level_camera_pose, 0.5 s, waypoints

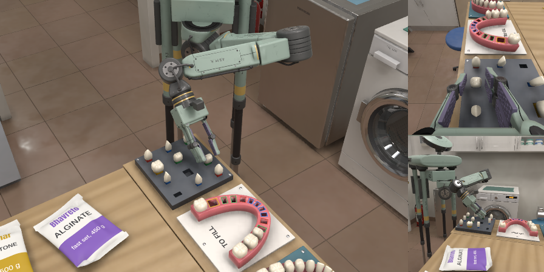R 16 895 942, 41 68 -61, -83 0 -56, 38. Base. Camera 933, 1 66 75, 100 -1 0
R504724485541568439417500444038 B500500500

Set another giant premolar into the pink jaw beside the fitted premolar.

R504724485541568439417500444000
